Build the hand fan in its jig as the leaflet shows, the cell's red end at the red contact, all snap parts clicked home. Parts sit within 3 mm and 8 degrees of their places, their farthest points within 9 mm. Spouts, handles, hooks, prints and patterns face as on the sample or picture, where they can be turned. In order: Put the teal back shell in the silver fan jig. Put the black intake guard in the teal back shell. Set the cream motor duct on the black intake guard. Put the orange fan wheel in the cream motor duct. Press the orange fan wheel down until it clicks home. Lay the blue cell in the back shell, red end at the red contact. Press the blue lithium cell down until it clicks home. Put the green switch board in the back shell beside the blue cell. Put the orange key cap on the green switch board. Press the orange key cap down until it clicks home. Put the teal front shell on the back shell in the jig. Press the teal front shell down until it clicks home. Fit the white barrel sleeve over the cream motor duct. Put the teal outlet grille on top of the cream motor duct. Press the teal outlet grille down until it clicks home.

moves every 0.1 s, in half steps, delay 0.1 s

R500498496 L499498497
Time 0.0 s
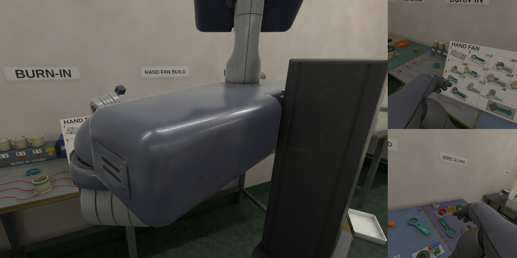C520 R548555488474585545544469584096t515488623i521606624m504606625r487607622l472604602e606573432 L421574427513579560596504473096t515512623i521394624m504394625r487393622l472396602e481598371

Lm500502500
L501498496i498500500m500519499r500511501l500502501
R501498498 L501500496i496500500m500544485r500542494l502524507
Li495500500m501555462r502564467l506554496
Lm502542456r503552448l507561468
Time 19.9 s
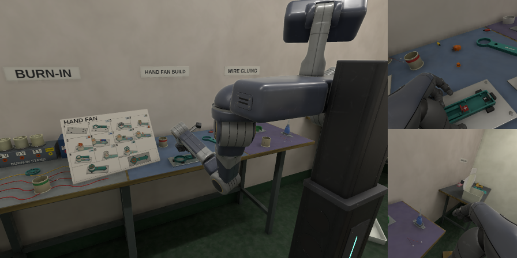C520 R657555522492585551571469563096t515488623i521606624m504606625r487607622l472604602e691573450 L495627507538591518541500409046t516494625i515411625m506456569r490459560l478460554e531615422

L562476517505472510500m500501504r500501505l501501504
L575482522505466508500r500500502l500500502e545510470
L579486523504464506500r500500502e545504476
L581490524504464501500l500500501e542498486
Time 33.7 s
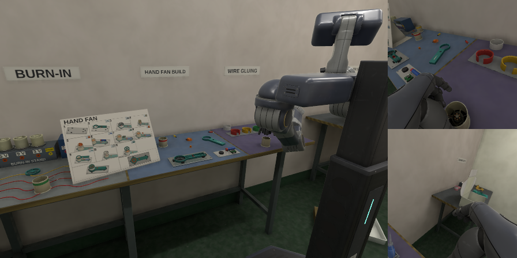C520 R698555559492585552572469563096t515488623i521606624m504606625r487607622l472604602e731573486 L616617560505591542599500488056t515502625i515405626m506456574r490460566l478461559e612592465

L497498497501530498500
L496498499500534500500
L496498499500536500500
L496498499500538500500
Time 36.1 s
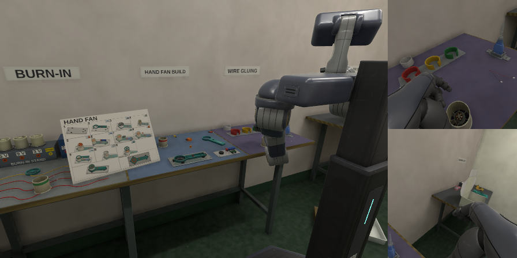C520 R698555559492585552572469563096t515488623i521606624m504606625r487607622l472604602e731573486 L615617560542591506513500401056t515502625i515405626m506456574r490460566l478461559e594607462

L503538497i500504500
L501540498t500497500i500504500e500508487
L499532497t500497500i500504500
L499518497t500497500i500504500
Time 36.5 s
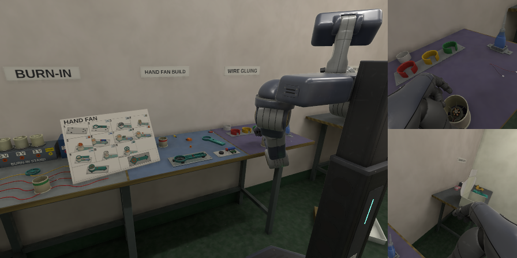C520 R698555559492585552572469563096t515488623i521606624m504606625r487607622l472604602e731573486 L616626560542591505513500401049t515497625i515411626m506456574r490460566l478461559e594609459

Lt500497500i500504500
Lt500497500i500504500
Lt500497500i500504500
Lt500497500i500505500
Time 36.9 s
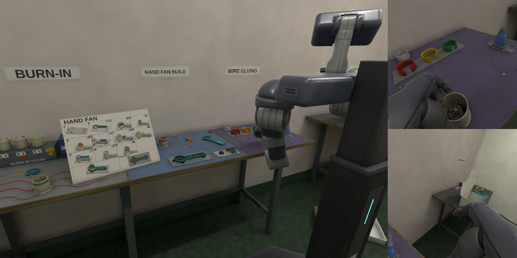C520 R698555559492585552572469563096t515488623i521606624m504606625r487607622l472604602e731573486 L616627560542591506513500401043t515494625i515416626m506456574r490460566l478461559e593610458

Lt500497500i500505500
Lt500497500i500505500
Lt500497500i500505500
Lt500497500i500505500
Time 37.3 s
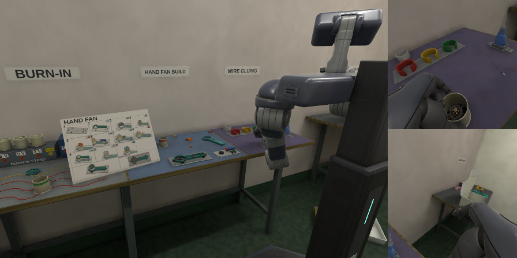C520 R698555559492585552572469563096t515488623i521606624m504606625r487607622l472604602e731573486 L616627560542591506514500401037t515491625i515421626m506456574r490460566l478461559e593610458

Lt500497500i500505500
Li500503500
Lt501492500i501508499m500500498r500499498l500500499
Lt501486499i501514498m500500497r500500497l501500497
Li501514497m500500497
Lt501484498i502516497m500500497r500500497
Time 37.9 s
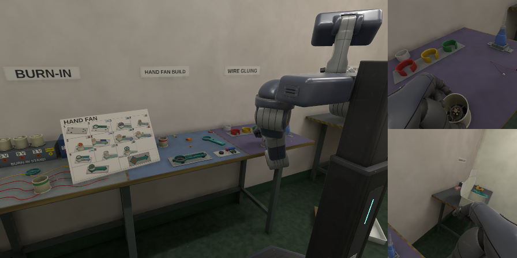C520 R698555559492585552572469563096t515488623i521606624m504606625r487607622l472604602e731573486 L616627560542591506514500401033t515489625i515425626m506456572r490460564l479461557e593610458

Lm500500497r500500497l501499498
Li502515497m500500497l501499498
Lm500500497r500500497l500500498
Lm500500497l500500498
Lm500500497r499500497l500500498
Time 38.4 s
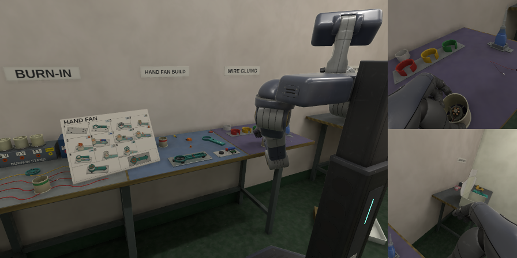C520 R698555559492585552572469563096t515488623i521606624m504606625r487607622l472604602e731573486 L616627560542591506514500401033t515489625i516425625m506456567r491460560l479460554e593610458

hold
L501498498m500499497r500499498l500499498
hold
hold
Lr499499499l500499499
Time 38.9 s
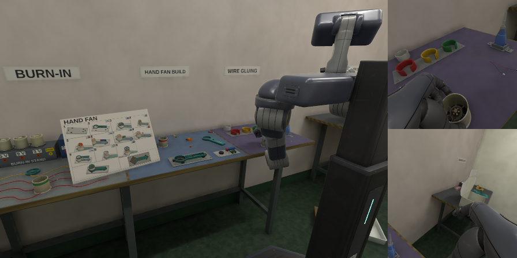C520 R698555559492585552572469563096t515488623i521606624m504606625r487607622l472604602e731573486 L616627560542591506514500401033t515489625i515425625m506455563r491459557l479459552e593610458

hold
L499492497
L499482497r500498499
L493472495502496501500
L485466490503490503500
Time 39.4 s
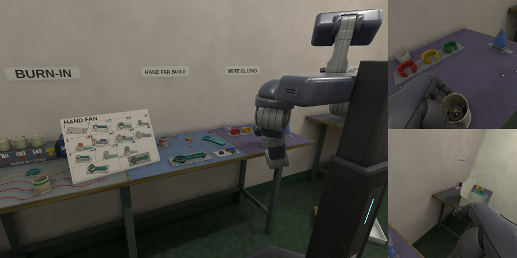C520 R698555559492585552572469563096t515488623i521606624m504606625r487607622l472604602e731573486 L616625560542591506514500401033t515489625i515425625m506455563r490458556l478458551e594609459

L473468481508482507500
L459474474511474511500
L447482470511468511500
L443486470509466510500
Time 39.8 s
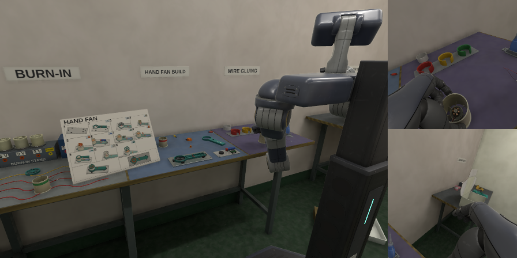C520 R698555559492585552572469563096t515488623i521606624m504606625r487607622l472604602e731573486 L607619556533592520533509406033t515489625i515425625m506455563r490457556l478458551e593613453

L443488470509464510500
L441490469508462507500
L439492469506464507500
L437492468504464506500
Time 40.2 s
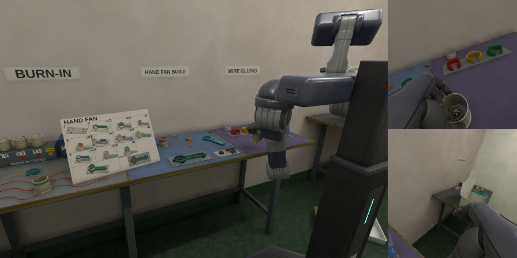C520 R698555559492585551572469563096t515488623i521606624m504606625r487607622l472604602e731573486 L595617550522592532554516417033t515489625i515425625m506455563r490457556l478458551e591616447

L437492468503462503500
L435494467504462501500
L433494468503462499500e500504487
L433494468501462498500
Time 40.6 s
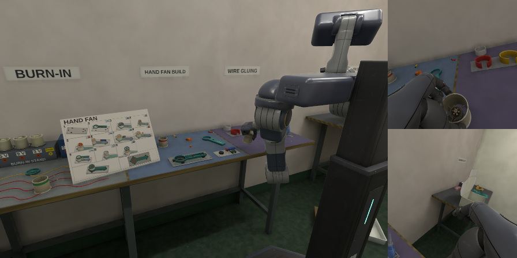C520 R698555559492585551572469563096t515488623i521606624m504606625r487607622l472604602e731573486 L581615544510592539575519436033t515489625i515425625m506455563r490457556l478458551e589619442

L435496467501462496500
L431496468501462496500
L431496468501462496500
L431496468500462494500
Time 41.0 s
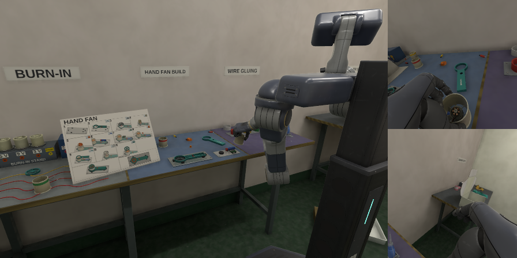C520 R698555559492585552572469563096t515488623i521606624m504606625r487607622l472604602e731573486 L566614537500591542590518461033t515489625i515425625m506455563r490457556l478458551e588619441

L431498468500462494500
L431498468500464494500
L431498468501464492500
L431498468501462492500
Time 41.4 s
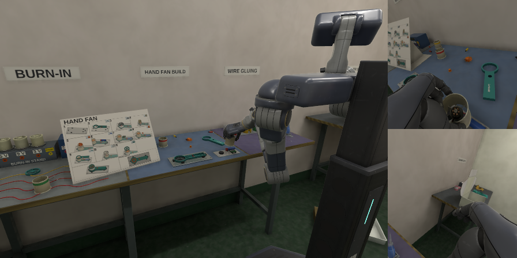C520 R698555559492585552572469563096t515488623i521606624m504606625r487607622l472604602e731573486 L550614530493591541598513488033t515489625i515425625m506455563r490457556l478458551e588619443

L433498468501462492500e511490523
L431498468501462492500e510488525
L433498468503464493500e505488527
L431500468501464492500
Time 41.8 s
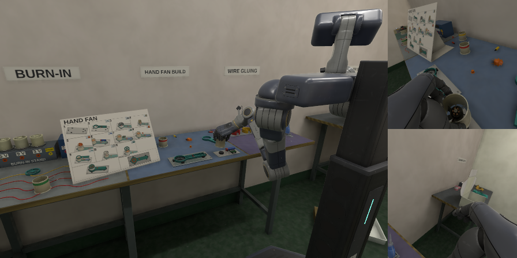C520 R698555559492585552572469563096t515488623i521606624m504606625r487607622l472604602e731573486 L535614523488591540598506517033t515489625i515425625m506455563r490457556l478458551e589617447

L430500470501462492500
L430500470500462494500
L431500468500462494500
L433500468500462494500
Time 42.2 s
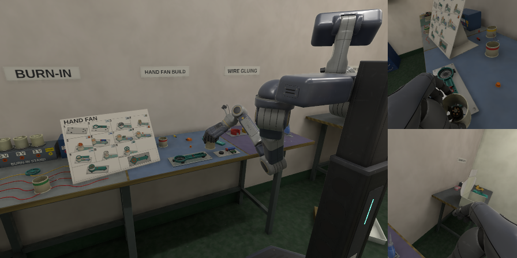C520 R697555559492585552572469563096t515488623i521606624m504606625r487607622l472604602e731573486 L520614517482592536590500544033t515489625i515425625m506455563r490457556l478458551e589613455

L432502470500464494500
L432502470500464496500
L432502470498462495500
L432502470498462495500
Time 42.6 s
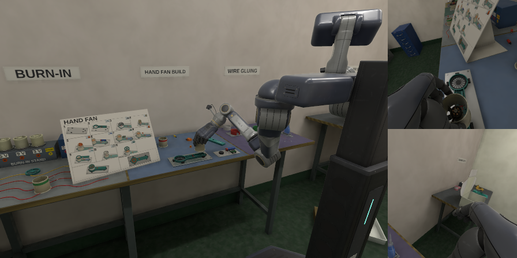C520 R697555559492585552572469563096t515488623i521606624m504606625r487607622l472604602e731573486 L505615510477593530574497568033t515489625i515425625m506455563r490457556l478458551e585609465

L432504470495462496500
L434506471495464496500
L438508472495464496500e457466540
L442508474493466495500e456464537
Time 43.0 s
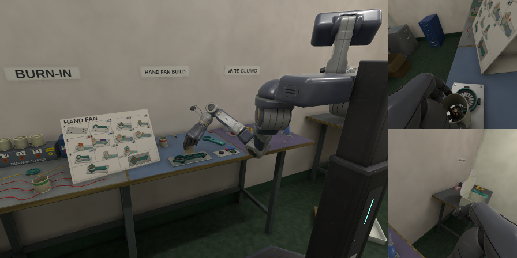C520 R697555559492585552572469563096t515488623i521606624m504606625r487607622l472604602e731573486 L490616503473595519551497586033t515489625i515425625m506455563r490457556l478458551e576602475

L452510480494474498500
L467512485496482499500
L483508489498490499500
L494502493
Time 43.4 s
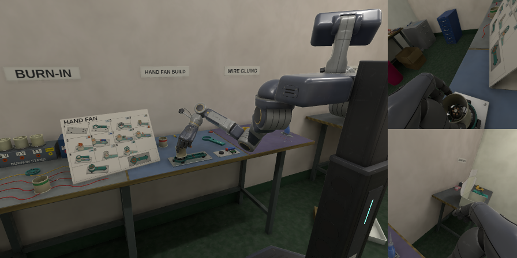C520 R697555559492585552572469563096t515488623i521606624m504606625r487607622l472604602e731573486 L481619499473596510534500594033t515489625i515425625m506455563r490457556l478458551e567596480

hold
L499500497500500500500
hold
hold
hold
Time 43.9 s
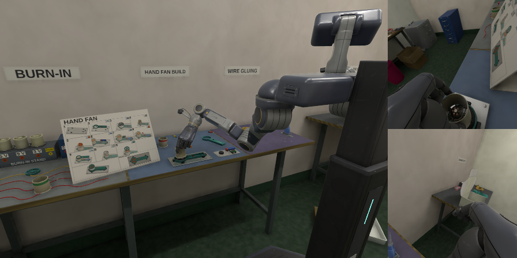C520 R698555559492585552572469563096t515488623i521606624m504606625r487607622l472604602e731573486 L480619499473596510534500594033t515489625i515425625m506455563r490457556l478458551e566596480

L497506501
L494514504
L495516502
L498514499
